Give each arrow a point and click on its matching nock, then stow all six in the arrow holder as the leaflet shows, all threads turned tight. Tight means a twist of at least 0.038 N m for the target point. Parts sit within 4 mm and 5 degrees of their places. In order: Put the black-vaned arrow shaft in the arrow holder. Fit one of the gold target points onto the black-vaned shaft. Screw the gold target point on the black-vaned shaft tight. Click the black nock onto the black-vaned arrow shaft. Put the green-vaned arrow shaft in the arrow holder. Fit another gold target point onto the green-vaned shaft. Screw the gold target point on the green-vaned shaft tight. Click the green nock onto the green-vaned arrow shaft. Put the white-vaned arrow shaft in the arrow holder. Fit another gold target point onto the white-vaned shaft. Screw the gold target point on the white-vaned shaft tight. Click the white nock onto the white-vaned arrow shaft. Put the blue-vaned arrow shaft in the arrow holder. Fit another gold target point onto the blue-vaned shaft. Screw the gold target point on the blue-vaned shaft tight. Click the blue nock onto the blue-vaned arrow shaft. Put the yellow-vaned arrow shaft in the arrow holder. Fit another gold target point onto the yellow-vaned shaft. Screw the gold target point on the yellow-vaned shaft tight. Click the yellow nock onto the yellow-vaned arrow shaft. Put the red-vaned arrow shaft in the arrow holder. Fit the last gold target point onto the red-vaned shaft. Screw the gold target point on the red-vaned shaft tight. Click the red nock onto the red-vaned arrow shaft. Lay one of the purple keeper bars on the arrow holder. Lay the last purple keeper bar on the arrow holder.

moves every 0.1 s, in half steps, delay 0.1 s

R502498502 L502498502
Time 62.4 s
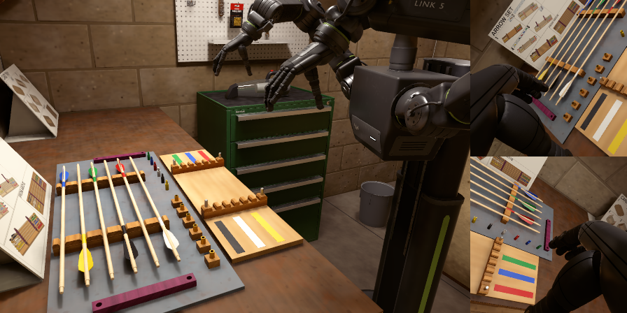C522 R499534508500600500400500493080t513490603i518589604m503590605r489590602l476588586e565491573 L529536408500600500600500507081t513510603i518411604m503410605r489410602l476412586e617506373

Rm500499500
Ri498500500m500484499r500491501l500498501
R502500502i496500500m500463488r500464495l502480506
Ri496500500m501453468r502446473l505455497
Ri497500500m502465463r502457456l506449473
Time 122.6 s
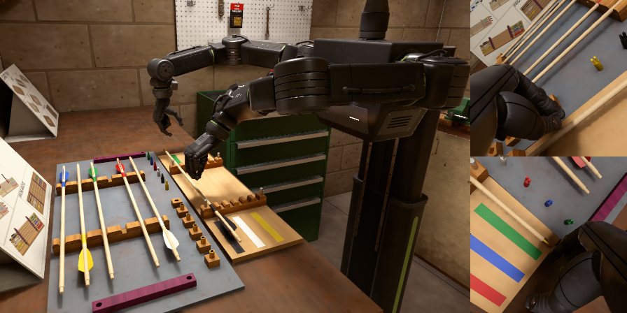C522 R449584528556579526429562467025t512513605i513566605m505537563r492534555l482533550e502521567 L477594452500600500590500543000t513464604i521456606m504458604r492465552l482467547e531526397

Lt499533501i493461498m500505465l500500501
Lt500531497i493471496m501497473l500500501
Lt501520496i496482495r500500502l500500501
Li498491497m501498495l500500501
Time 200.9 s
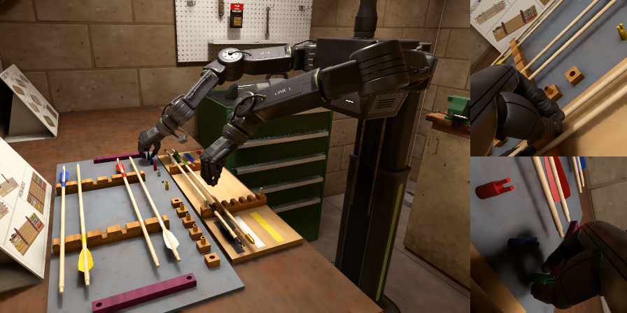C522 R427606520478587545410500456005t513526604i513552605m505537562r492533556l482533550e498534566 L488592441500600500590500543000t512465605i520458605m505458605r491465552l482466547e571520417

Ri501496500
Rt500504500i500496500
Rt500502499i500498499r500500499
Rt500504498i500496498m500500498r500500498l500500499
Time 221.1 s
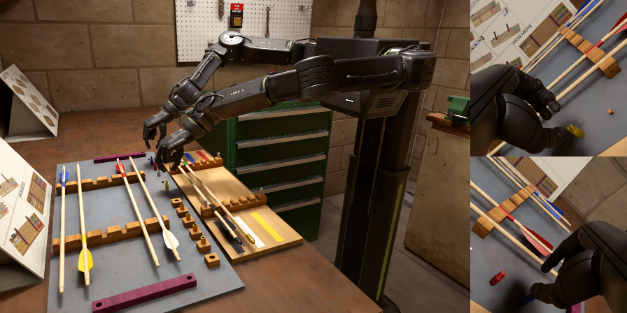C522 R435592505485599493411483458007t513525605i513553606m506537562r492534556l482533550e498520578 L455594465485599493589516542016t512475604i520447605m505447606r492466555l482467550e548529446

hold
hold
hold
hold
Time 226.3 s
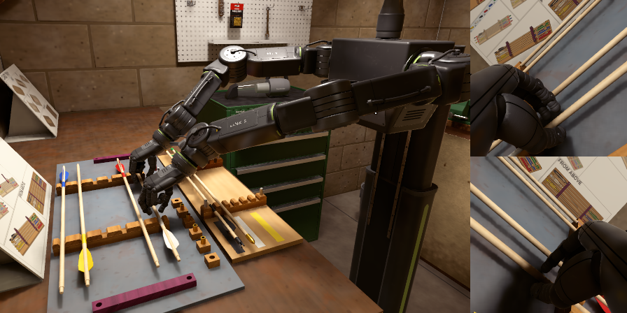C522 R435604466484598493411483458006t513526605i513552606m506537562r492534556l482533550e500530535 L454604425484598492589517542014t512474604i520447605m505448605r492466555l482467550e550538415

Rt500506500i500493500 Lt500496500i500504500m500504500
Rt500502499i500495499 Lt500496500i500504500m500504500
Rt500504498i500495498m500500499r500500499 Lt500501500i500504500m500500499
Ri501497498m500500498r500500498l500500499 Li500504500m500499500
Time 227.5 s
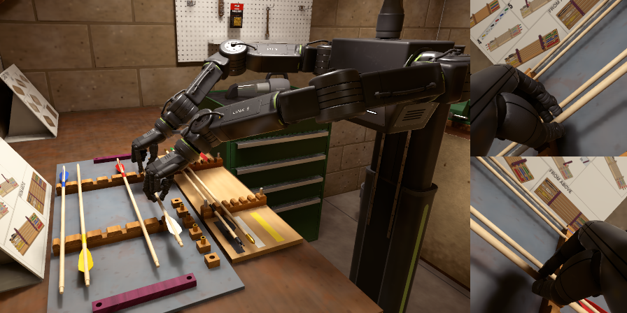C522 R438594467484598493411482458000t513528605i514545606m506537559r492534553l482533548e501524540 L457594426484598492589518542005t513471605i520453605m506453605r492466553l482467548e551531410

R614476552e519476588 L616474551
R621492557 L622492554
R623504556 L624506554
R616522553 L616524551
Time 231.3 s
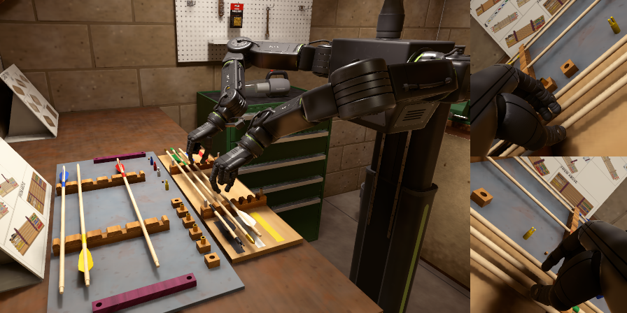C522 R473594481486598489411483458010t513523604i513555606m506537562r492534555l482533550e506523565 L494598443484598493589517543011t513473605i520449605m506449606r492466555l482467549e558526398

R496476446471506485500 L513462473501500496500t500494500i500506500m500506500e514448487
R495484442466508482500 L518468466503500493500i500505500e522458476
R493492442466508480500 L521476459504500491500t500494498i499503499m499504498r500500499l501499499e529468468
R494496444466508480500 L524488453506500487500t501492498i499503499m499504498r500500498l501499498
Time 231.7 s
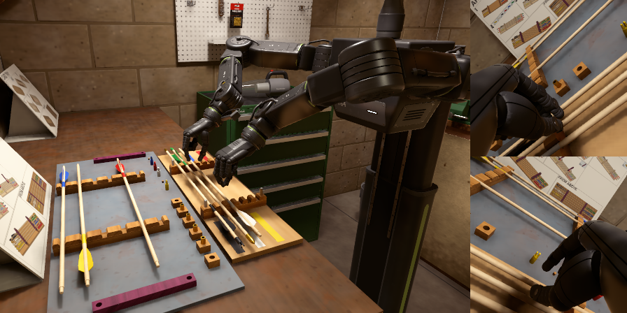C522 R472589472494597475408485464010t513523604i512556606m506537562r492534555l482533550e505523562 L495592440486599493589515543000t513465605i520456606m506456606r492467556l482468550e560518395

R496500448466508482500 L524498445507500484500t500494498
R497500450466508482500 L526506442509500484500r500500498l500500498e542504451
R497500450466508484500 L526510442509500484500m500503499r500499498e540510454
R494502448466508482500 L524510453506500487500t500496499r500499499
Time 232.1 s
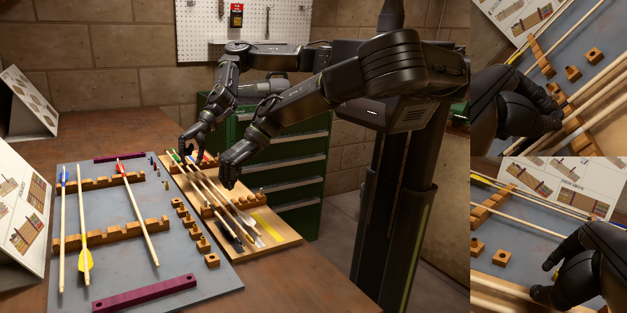C522 R471589463502591459405489470010t513523604i512556606m506537562r492534555l482533550e504527559 L499591433493600496590508543000t513464605i520457606m505457606r492466554l482467549e566516389

R496504444464510480500
R496510444464508480500 L508502488501500496500
R496516446468508484500 Lm500502499r500500501l500500501
R494526446473506487500 Lt500496499
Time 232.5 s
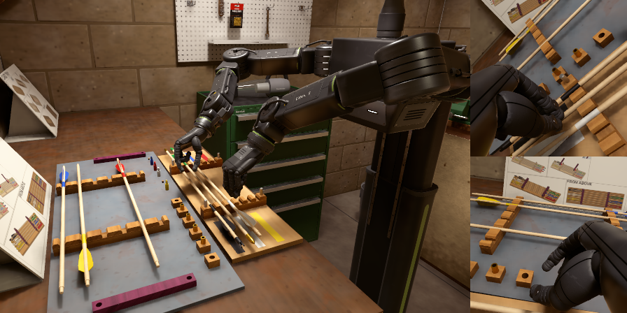C522 R470589452510579440403495477011t513523604i512556606m506537562r492534555l482533550e503533555 L502592426500600500590500543000t512464605i520457606m505457606r492466553l482467548e570517384

R496536444478506490500
R497536452484504493500
R500524469
hold
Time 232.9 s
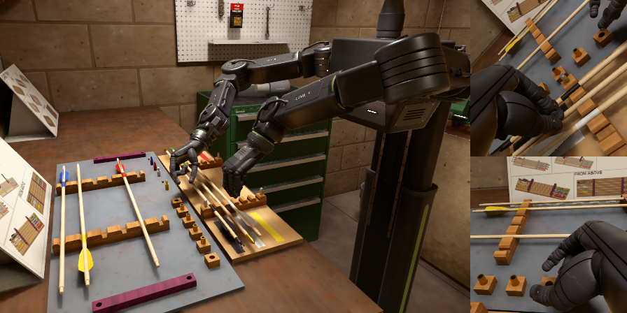C522 R469593444514570430402499480011t513523604i512556606m506537562r492534555l482533550e503542549 L502592426500600500590500543000t512464605i520457606m506457606r492466554l482467548e570517384

hold
R502500502
hold
hold
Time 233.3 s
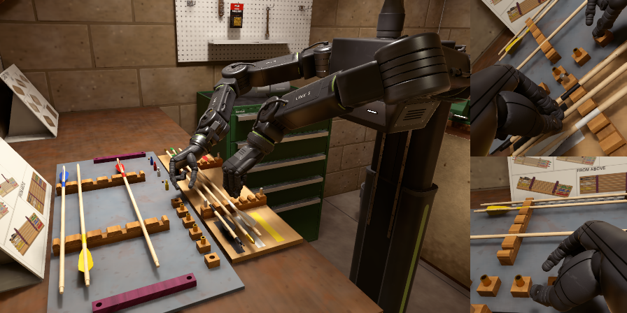C522 R469596441514568428402500481011t513523604i512556606m506537562r492534555l482533550e503544547 L502592426500600500590500543000t512464605i520457606m506457606r492466554l482467548e570517384

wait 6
R500498500
Re497492494
hold
R502498502
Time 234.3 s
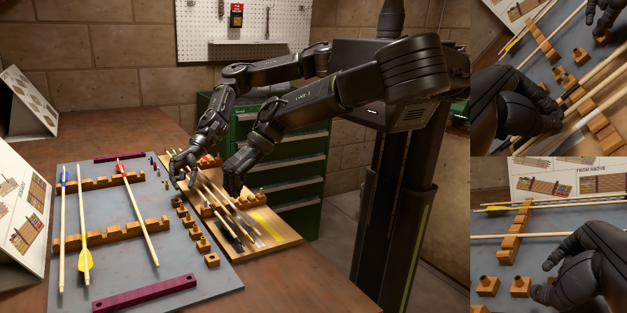C522 R469596441514568428402500481011t513523604i512556606m506537562r492534555l482533550e503544547 L502592425500600500590500543000t512464605i520457606m506457606r492466554l482467548e570517384

hold
hold
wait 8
R503512481
R501524461500502500500
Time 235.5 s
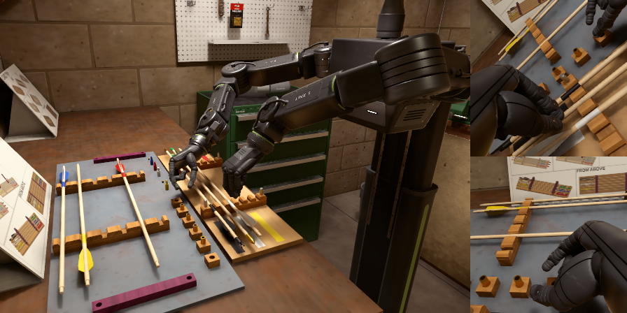C522 R469596441514568428402500481011t513523604i512556606m506537562r492534555l482533550e503544547 L502592425500600500590500543000t512464605i520457606m506457606r492466554l482467548e570517384

R501532451
R501532453
R505528462
R507524472
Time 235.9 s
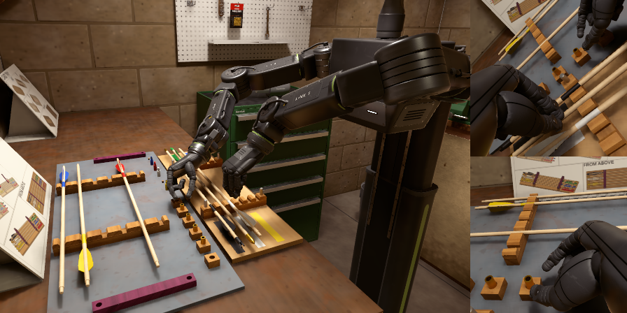C522 R468600435514568428402500481011t513523604i512556606m506537562r492534555l482533550e503547540 L502592425500600500590500543000t512464605i520457606m506457606r492466554l482467548e570517384

R507514482
hold
hold
hold
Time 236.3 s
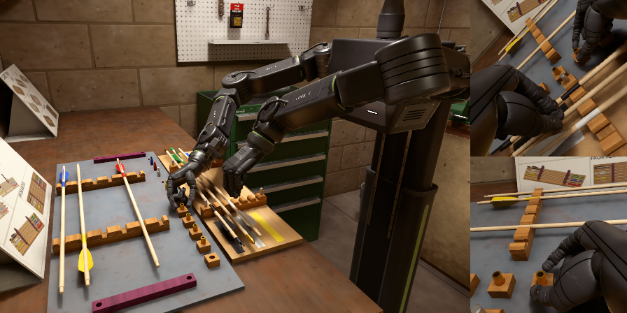C522 R469604431513568428402500481011t513523604i512556606m506537562r492534555l482533550e504550536 L502592425500600500590500543000t512464605i520457606m506457606r492466554l482467548e570517384

hold
hold
R500500502
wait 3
Rt500503500i501496500
Rt500505500i501494500
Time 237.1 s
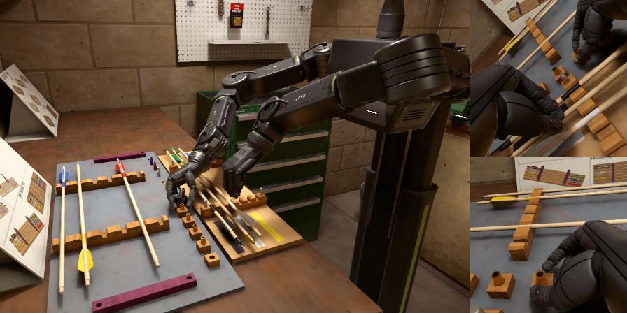C522 R469604431513568428402500482011t513523604i512556606m506537562r492534555l482533550e504551536 L502592425500600500590500543000t512464605i520457606m506457606r492466554l482467548e570517384

Ri501494500
Rt500504500i501494500
Rt500504500i501494500
Rt500501500i500497499
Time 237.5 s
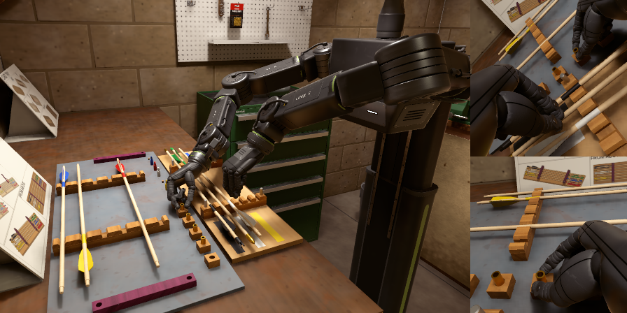C522 R469604431513568428402500482003t513527605i514550606m506537562r492534555l482533550e504551536 L502592425500600500590500543000t512464605i520457606m506457606r492466554l482467548e570517384

Rt500504499i500495498m500500499r500500499l500500499
Rt500504498i500496498m500500497r500500498l500500498
Rt501507498i501495498r500500497
Ri501495499m500500497l500500498
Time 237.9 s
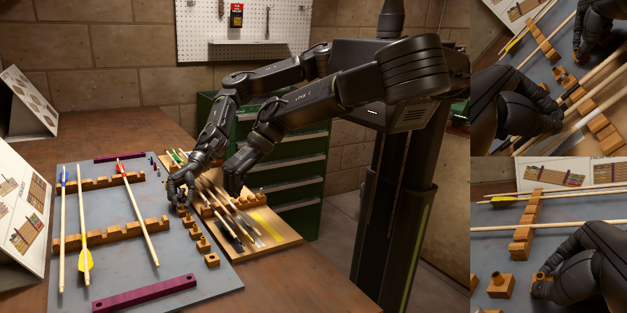C522 R469604431513568428402500482002t513527605i513547605m506537562r492534555l482533549e504551536 L502592425500600500590500543000t512464605i520457606m506457606r492466554l482467548e570517384

Rr500500498l500500498
R500498502r500501498
R500496502
R500488502
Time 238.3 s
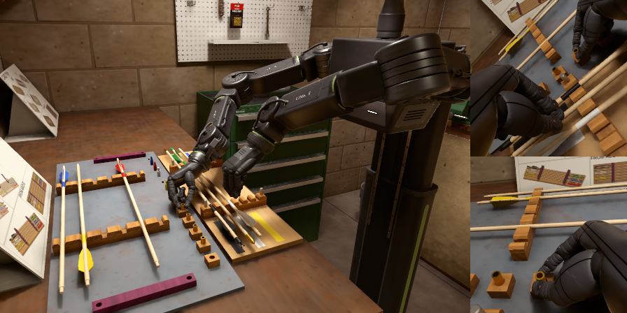C522 R469604431513568428402500482001t513528605i514547606m506537558r492534552l482533547e504551536 L502592425500600500590500543000t512464605i520457606m506457606r492466554l482467548e570517384

R502476502 L501498504
R501458506502500500500e488460500 L492496524
R500444512509500502500 L482494544
R498436531520498508500 L473490562
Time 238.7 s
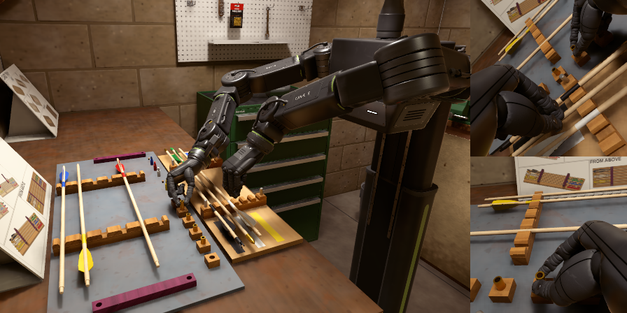C522 R469601431513569428402500482001t513528604i514547606m506537558r492535551l482533546e503548537 L502592426500600500590500543000t512464605i520457606m506457606r492466554l482467548e569517385

R494436552531496512500 L470488569e455498551
R490448577539496515500 L469488571
R489462594544496516500 L469488571
R487478606546496516500 L469492571
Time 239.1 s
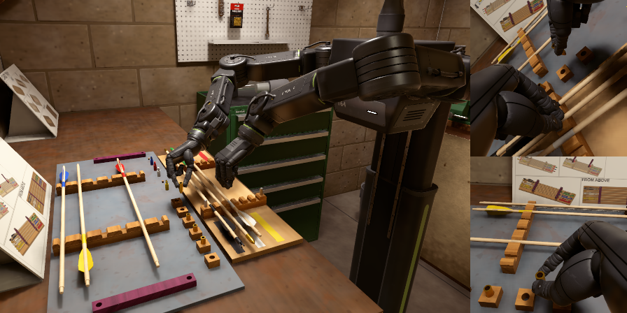C522 R468592437510577437402497481001t513528604i514547606m506537558r492535551l482533546e501535541 L497591435501600500590499543000t512464605i520457606m506457606r492466554l482467549e562517392

R485488615546496518500e508436551 L469494571
R483494617546496518500 L472502566e464512558
R484498619546496518500 L475510560e466516557
R484496619546496516500 L479520551e471522550
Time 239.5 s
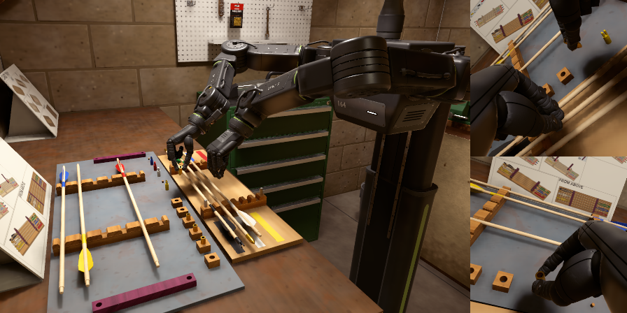C522 R464589457501592461403492477001t513528604i514547606m506537558r492535551l482533546e502524550 L491590449501600500590499543000t512464605i520457606m506457606r492466554l482467549e556518402

R486500619546496516500 L483532542e476526545
R486498619546496516500 L489538529
R486500619546496518500e521500559 L495536515
R486498619546496518500e521510555 L499524506500500502500
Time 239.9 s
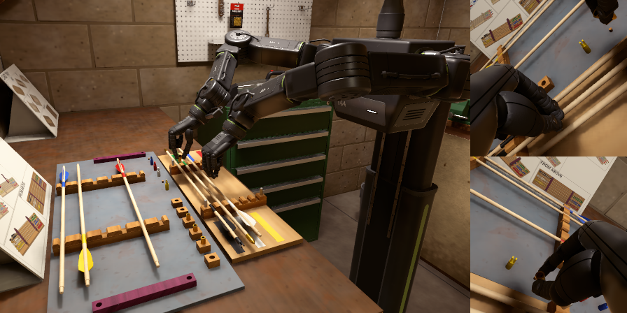C522 R461589478493599485405489472001t513528604i514547606m506537558r492535551l482533546e505518559 L487595456501600500590499543000t512464605i520457606m506457606r492466554l482467549e551522410

R486500619546496518500e523516559
R486500619546496518500e525514556
R486500619546496518500e526514554
R483500617546498518500e528518554
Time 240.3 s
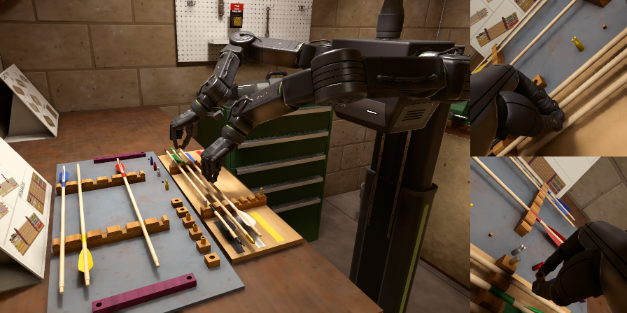C522 R458589499482598510407486467001t513528604i514547606m506537558r492535551l482533546e509519569 L487598457500600500590500543000t512464605i520457606m506457606r492466554l482467549e551524411

R483502617546498518500e527522548
R484508619546498518500
R485514617546496518500
R489528602544496516500
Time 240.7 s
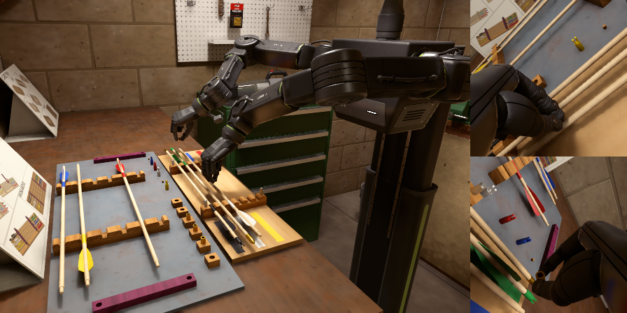C522 R454589519472590534409486462001t513528604i514547606m506537558r492535551l482533546e514522579 L487598457500600500590500543000t512464605i520457606m506457606r492466554l482467549e551524411

R491542581537498513500e509530517
R494550546526498509500
R497552517515500505500
R500536498
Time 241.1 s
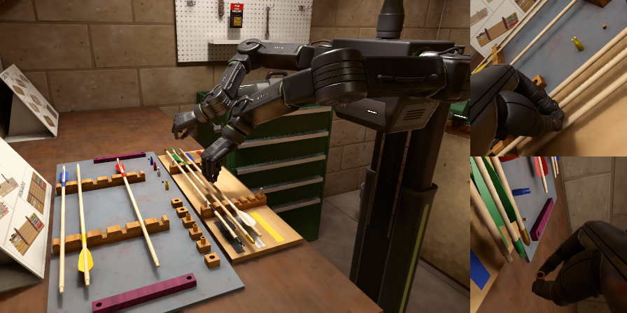C522 R452595535465578552410488457001t513528604i514547606m506537558r492535551l482533546e517527583 L487598457500600500590500543000t512464605i520457606m506457606r492466554l482467549e551524411

hold
hold
hold
hold
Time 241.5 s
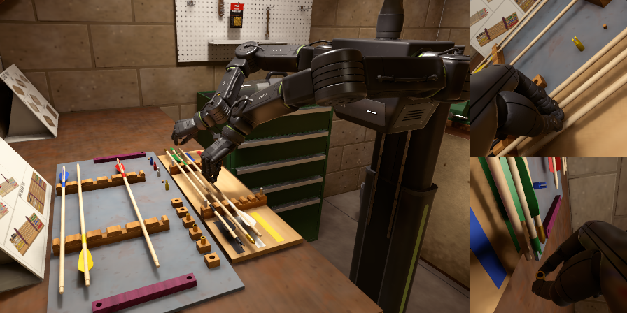C522 R451600535464576554410488457001t513528604i514547606m506537558r492535551l482533546e515529581 L487598457500600500590500543000t512464605i520457606m506457606r492466554l482467549e551524411

hold
R502498498
hold
hold
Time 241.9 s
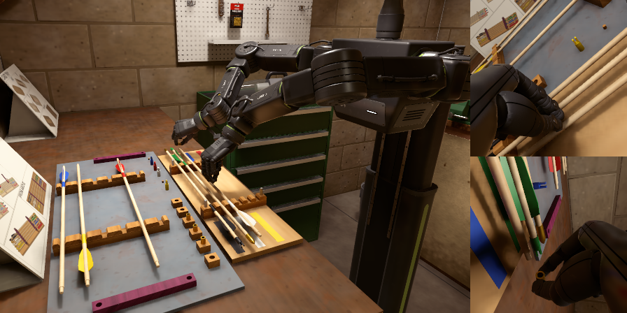C522 R451600535464576554410488457001t513528604i514547606m506537558r492535551l482533546e515529581 L487598457500600500590500543000t512464605i520457606m506457606r492466554l482467549e551524411

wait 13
L502504500
L502514500
L502522500
L502524500
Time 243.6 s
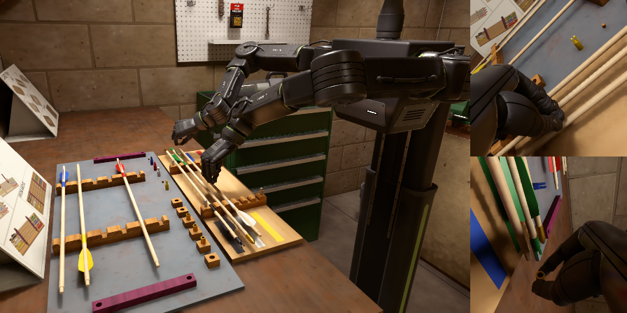C522 R451600535464576554410488457001t513528604i514547606m506537558r492535551l482533546e515529580 L487599457500600500590500543000t512464605i520457606m506457606r492466554l482467549e551524411

L502522500
L504522499t501490496i499504498m499504498
L506524499r500500499l500500499
L504526499
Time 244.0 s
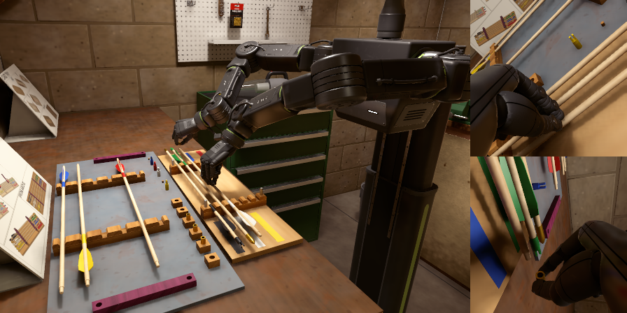C522 R452599535464576554410488457001t513528604i514547606m506537558r492535551l482533546e515529580 L486600457499600500590501543000t512464605i520458605m505458604r492466554l482467548e550526412

L506528499i499503499r500500498
hold
L506528499
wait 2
R499506494
R500512488 L506530499
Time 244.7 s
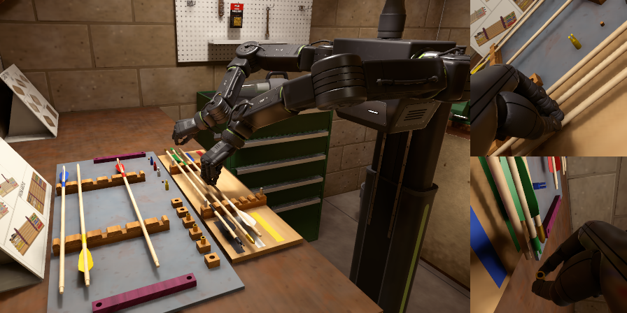C522 R452600535464576554410488457001t513528604i514547606m506537558r492535551l482533546e515529580 L486601457499600499590501543000t512464605i520458605m505457604r492466552l482467548e550527412

R501514486
R501512486
hold
hold
